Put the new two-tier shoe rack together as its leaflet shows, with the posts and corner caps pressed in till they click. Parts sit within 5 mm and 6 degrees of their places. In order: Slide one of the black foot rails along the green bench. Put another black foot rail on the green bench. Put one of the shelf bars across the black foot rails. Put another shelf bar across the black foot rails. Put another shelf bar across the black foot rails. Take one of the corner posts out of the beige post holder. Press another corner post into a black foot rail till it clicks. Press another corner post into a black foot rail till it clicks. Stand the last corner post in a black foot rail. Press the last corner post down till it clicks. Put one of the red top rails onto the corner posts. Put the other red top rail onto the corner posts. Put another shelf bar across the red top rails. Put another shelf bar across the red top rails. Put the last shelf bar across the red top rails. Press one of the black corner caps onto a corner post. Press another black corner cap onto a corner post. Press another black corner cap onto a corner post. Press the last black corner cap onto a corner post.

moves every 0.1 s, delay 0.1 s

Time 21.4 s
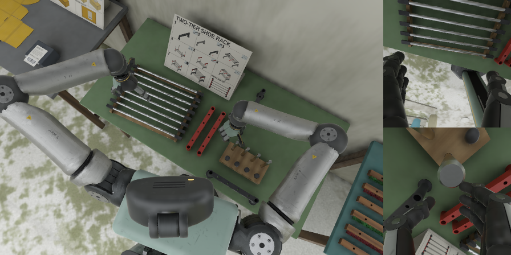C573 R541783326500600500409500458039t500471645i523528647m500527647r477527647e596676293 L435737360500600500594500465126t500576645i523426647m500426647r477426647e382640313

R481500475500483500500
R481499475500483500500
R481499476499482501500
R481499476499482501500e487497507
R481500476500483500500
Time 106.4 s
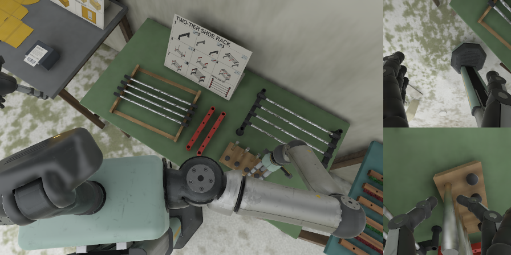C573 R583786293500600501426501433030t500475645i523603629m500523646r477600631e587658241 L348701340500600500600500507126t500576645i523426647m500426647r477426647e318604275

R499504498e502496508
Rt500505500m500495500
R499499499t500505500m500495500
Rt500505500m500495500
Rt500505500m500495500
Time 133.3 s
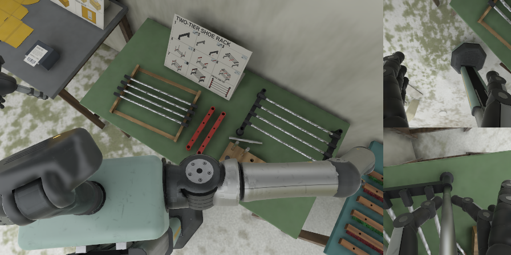C573 R648781282499600500442500418013t500483644i523588641m500514646r477577645e590659264 L348701340500600500600500507126t500576645i523426647m500426647r477426647e318605275

R499507499t500498500m500502500r500502499e499501508
R498509499t500495500i500503498m500506500r500505498
R498510501t500492500i500506496m500508500r500512494
R498513500i500509493m500507500r500514492
R502501499t500496501i500508494r500513491
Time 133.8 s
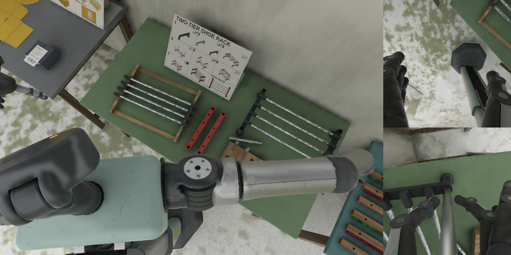C573 R648781282500600501442500419025t500478644i523592638m500520646r477586641e589660266 L347701340500600500600500507126t500576645i523426647m500426647r477426647e318604276

Ri500507494r500512492
Ri500507494r500508494
Ri500507494r500506495
Ri500507494
Ri500504496r500504496
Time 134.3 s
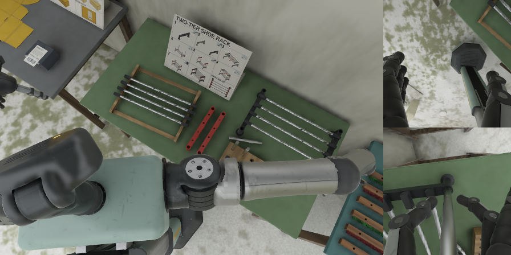C573 R649781282500600501442500418030t500475645i523600632m500523646r477598633e590659265 L348701340500600500600500507126t500576645i523426647m500426647r477426647e318604276

Rr500507494
hold
Rr500504496
R499500500r500501499
R499490500
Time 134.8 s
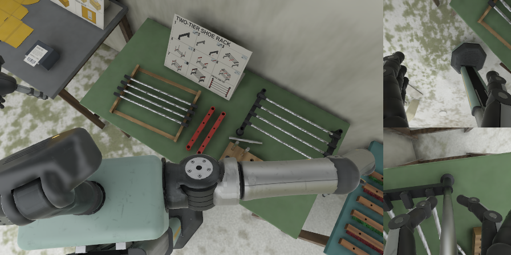C573 R649781282500600501442500418030t500475645i523602629m500523646r477602630e589659266 L348701340500600500600500507126t500576645i523426647m500426647r477426647e318604275

R499477499r500502498
R499466498
R498462498 L498500498
R498459499
R498461500
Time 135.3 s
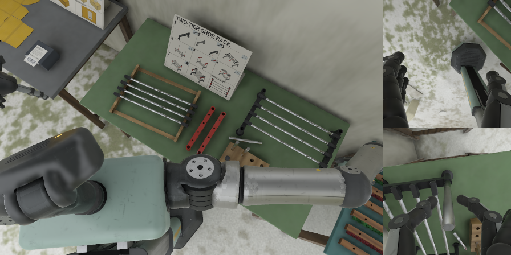C573 R649766282500600501442500418030t500475645i523602629m500523646r477601631e590652258 L348701340500600500600500507126t500576645i523426647m500426647r477426647e318604275

R499463500
R497465501
R485475508
R472486516500498500500
R461495524500497501500
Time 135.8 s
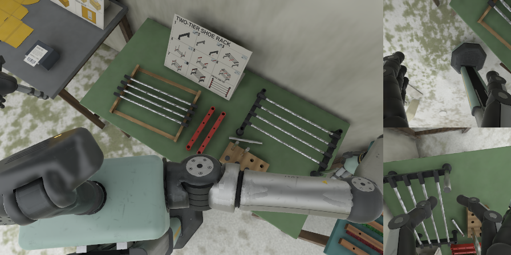C573 R645749285500600500443500418030t500475645i523602629m500523646r477601631e588643250 L348701340500600500600500507126t500576645i523426647m500426647r477426647e318604276

R455499527500496501500
R453502527500496500500
R452502528500496500500
R453502527501496501500
R452502527501496501500
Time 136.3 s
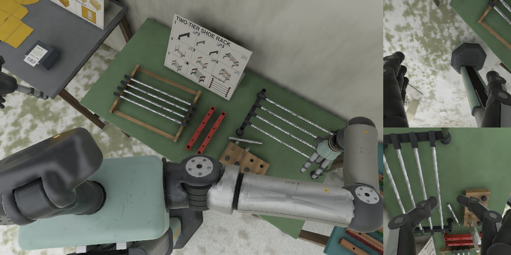C573 R621749300500600500449500414030t500475645i523602629m500523646r477601631e587639246 L348701340500600500600500507126t500576645i523426647m500426647r477426647e318604276

R452502526500496500500
R451502526500496500500
R452501525500496500500
R451501525500496501500
R450502524500496501500
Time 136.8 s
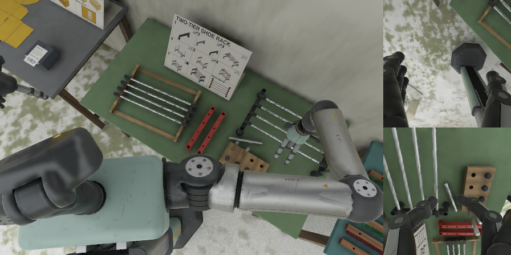C573 R595751315500600500456500410030t500475645i523602629m500523646r477601631e588642250 L348701340500600500600500507126t500576645i523426647m500426647r477426647e318604276

R450502523500496500500
R451502522500496500500
R449502521500496500500
R450502519500496500500
R450501518500496500500
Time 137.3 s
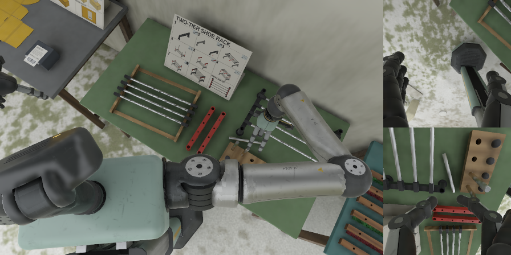C573 R569752328500600500463500407030t500475645i523602629m500523646r477601631e590649264 L348701340500600500600500507126t500576645i523426647m500426647r477426647e318604275

R447501517500496500500
R448502514500496500500
R446502510500496500500
R447503506500496500500e487521540
R448504502500496500500e485516540
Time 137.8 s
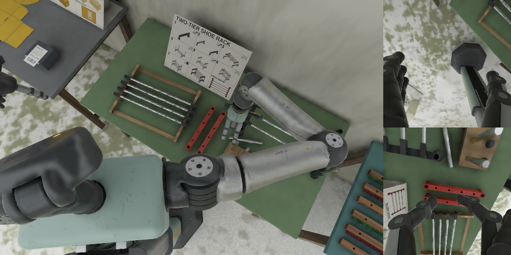C573 R540753337500600500470500405030t500475645i523602629m500523646r477601631e587662283 L348701340500600500600500507126t500576645i523426647m500426647r477426647e318604275

R450505498500496500500e483511540
R460505495500496500500e485507532
R472504495e489502523
R485502495
hold
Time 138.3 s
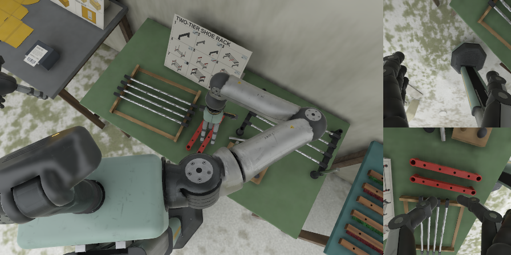C573 R518756336500600500475500403030t500475645i523602629m500523646r477601631e579667302 L347701340500600500600500507126t500576645i523426647m500426647r477426647e318604275

hold
hold
R500500499
hold
B499498500
B497491499
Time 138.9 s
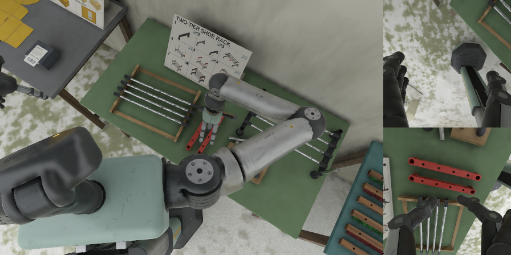C573 R518756336500600500475500403030t500475645i523602629m500523646r477601631e579667302 L348701340500600500600500507126t500576645i523426647m500426647r477426647e318604275

B492480497
B488468496
B484459495
B481451494
B479444493
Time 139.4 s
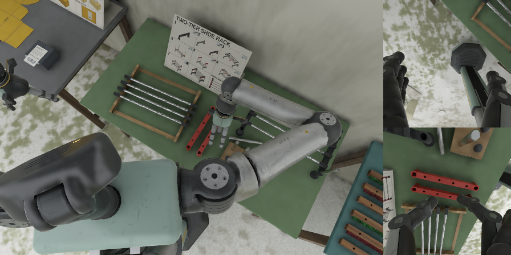C573 R532756331500600500474500403030t500475645i523602629m500523646r477601631e593667296 L361701337500600500600500506126t500576645i523426647m500426647r477426647e331604273

B478440492
B477440492
B477441492
B478442493
B480448493
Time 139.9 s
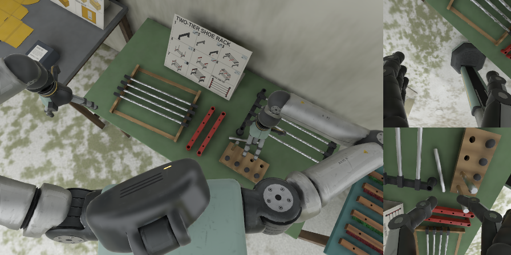C573 R567756319500600500471500404030t500475645i523602629m500523646r477601631e626667282 L397701330500600500600500503126t500576645i523426647m500426647r477426647e364604266

B483456494
B486465495
B490474497
B495486498
hold
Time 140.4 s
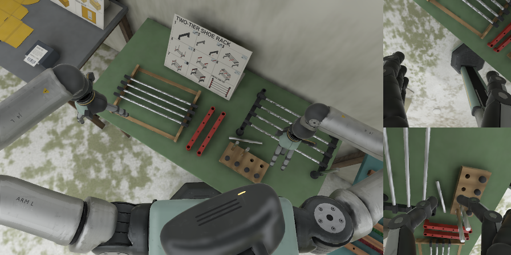C573 R593757309499600500469500405030t500475645i523602629m500523646r477601631e650667272 L423700323499600500600501501126t500576645i523426647m500426647r477426647e388604261

hold
hold
hold
hold
hold
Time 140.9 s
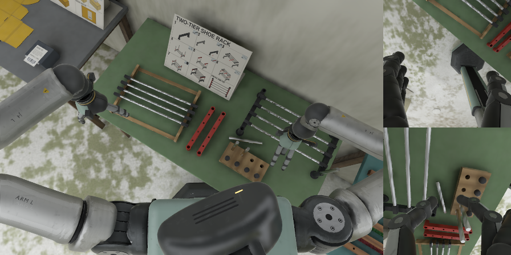C573 R592756309500600500469500405030t500475645i523602629m500523646r477601631e651667271 L422701324500600500600500501126t500576645i523426647m500426647r477426647e389604261

hold
hold
hold
hold
R486500498e493500514
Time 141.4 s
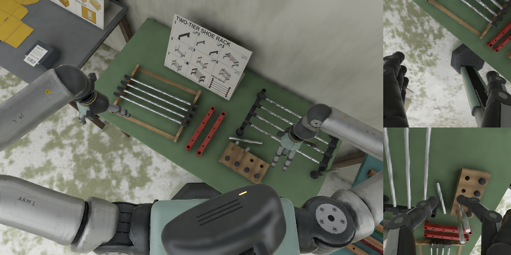C573 R593756309500600500469500405030t500475645i523602629m500523646r477601631e651667271 L423701324500600500600500501126t500576645i523426647m500426647r477426647e389604261

R471502496e485498529
R458503496e476496542
R451503496501500500500e467492549
R449503496e460489551
R452502496e457485548
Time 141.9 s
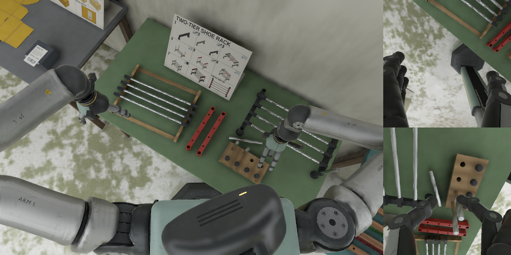C573 R576758308500600501469501405030t500475645i523602629m500523646r477601631e642665288 L423701324500600500600500501126t500576645i523426647m500426647r477426647e389604261

R462502496e460485538
R474501496e470489525
R488500497e485495511
R497500498
hold
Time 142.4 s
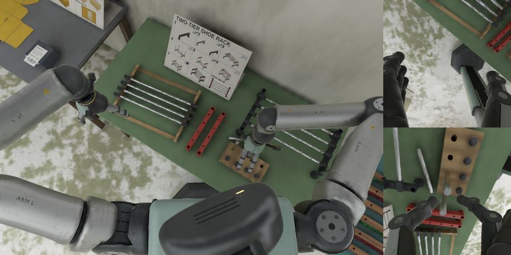C573 R558759307500600501469501405030t500475645i523602629m500523646r477601631e625659305 L422701324500600500600500501126t500576645i523426647m500426647r477426647e389604261

hold
hold
hold
hold
R501499499
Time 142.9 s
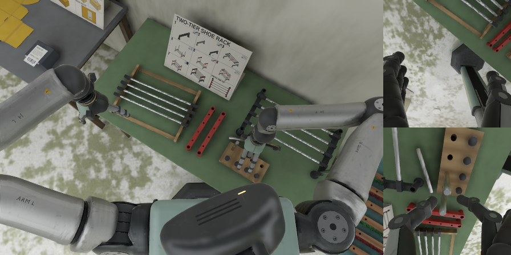C573 R558759307499600501469500405030t500475645i523602629m500523646r477601631e625659305 L423701324500600500600500501126t500576645i523426647m500426647r477426647e389604261

hold
hold
hold
R502510499501500499500
R502521499
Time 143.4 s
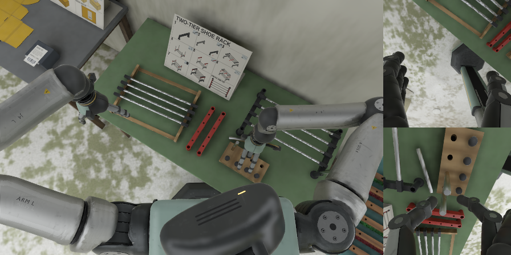C573 R558759307499600501469500405030t500475645i523602629m500523646r477601631e625659305 L423701324500600500600500501126t500576645i523426647m500426647r477426647e389604261

R501531499
R501537500
R501541499
R500540499e495522500
R500534499e494518500
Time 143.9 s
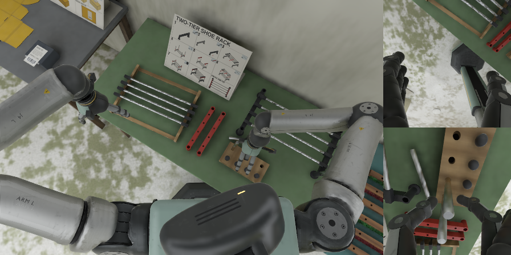C573 R558776307500600501469501405030t500475645i523602629m500523646r477601631e623670305 L423701324500600500600500501126t500576645i523426647m500426647r477426647e389604261

R501526499t500502500m500499500r500502498e496514499
R500514499t500505500m500495500
R501505499t500505500
Rt500505500m500495500
Rt500505500m500495500
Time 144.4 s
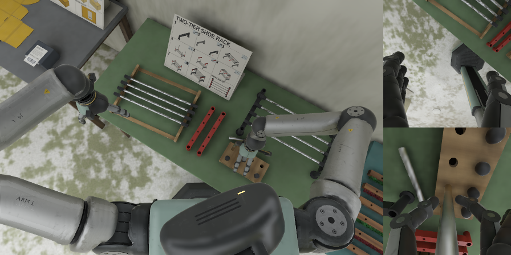C573 R558788307500600501469501405024t500479645i523602629m500520646r477600632e621677305 L423701324500600500600500501126t500576645i523426647m500426647r477426647e389604261

Rt500505500m500495500
Rt500505500m500495500
Rt500505500m500495500
Rt500503499m500496499
Rt500508496i500497503m500486494r500500499
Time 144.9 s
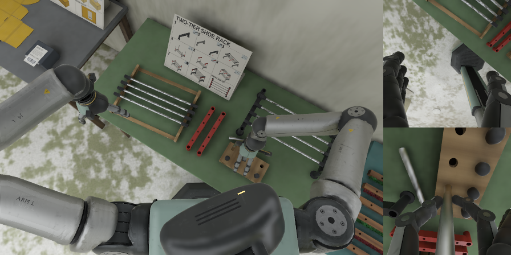C573 R558788307500600501469501405012t500485646i523602629m500515647r477600632e621676305 L423701324500600500600500501126t500576645i523426647m500426647r477426647e389604261

Rt500514493i500494505m500477489r500497502
Rt500516492i500494505m500475487r500495504
Rt500516493i500494505r500495504
R500498499i500494505r500497502
R500488499i500493505m500475488r500498502
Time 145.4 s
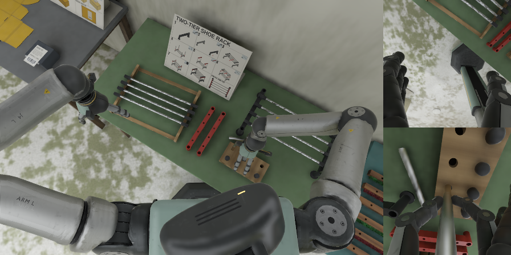C573 R558788307500600501469501405009t500486644i523596635m500513646r477592638e621676305 L423701324500600500600500501126t500576645i523426647m500426647r477426647e389604261

R500478499i500493504r500498501
R501473499i500493504r500498501
R501472499i500493504
R500472499i500493504
R500473499i500493504
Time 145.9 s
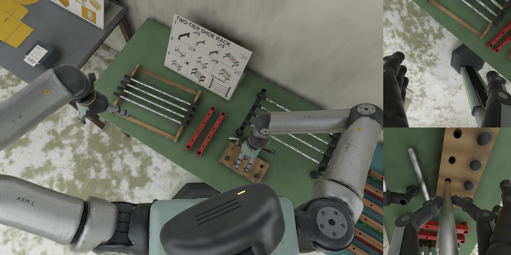C573 R558776307500600502469502405009t500486644i523585642m500513646r477585643e623671305 L423701324500600500600500501126t500576645i523426647m500426647r477426647e389604261

R500472500
R500472499e502481502
R500473499e502480502
R501472499e503482500
R500472499e501477500 Le501499502
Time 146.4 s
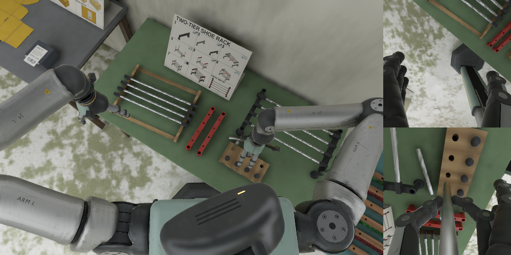C573 R558761307500600502469502405009t500486644i523579645m500513646r477584643e625661305 L423701324500600500600500501126t500576645i523426647m500426647r477426647e389605260

R501473499e498472501
R500473499e500475500
R500472500e502477498
R500472499e499475498
R500472499e500470497
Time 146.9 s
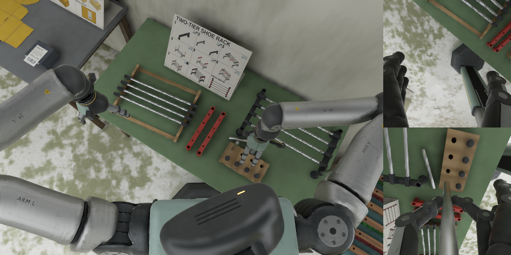C573 R558746307500600502469502405009t500486644i523579645m500513646r477584643e625648305 L423701324500600500600500501126t500576645i523426647m500426647r477426647e389605260

R501473499e500475495
R501473499e502479494
R507479501e507481490
R514486502e511483486
R520495503e517493484
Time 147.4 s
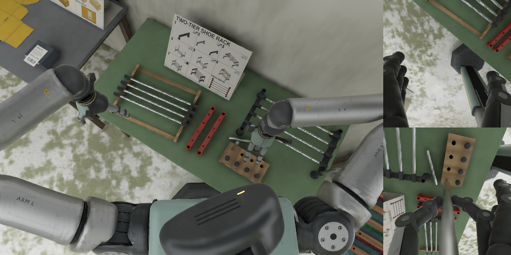C573 R561733308500600502469502405009t500486644i523579645m500513646r477584643e628633299 L422701324500600500600500501126t500576645i523426647m500426647r477426647e389605261

R524501504e520502483
R528504505e522507481
R527505505500501500500e521508481
R527505505e519509481
R526505505e518508481
